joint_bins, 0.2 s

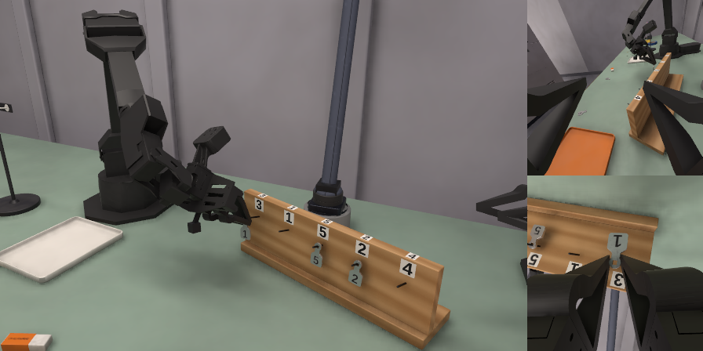R joints 45 16 109 53 73 -143, 208 -101 99, -61 48 -64, -40 -87 -28, 12. L joints 3 -19 151 98 74 31, 290 264 212, 24 -97 -9, -94 -21 -29, 66. Camera 810 168 438, -87 -34 -36, -36 93 0

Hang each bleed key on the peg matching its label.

132 136 113 127 124 138 7 128 128 128 128 128 128 255
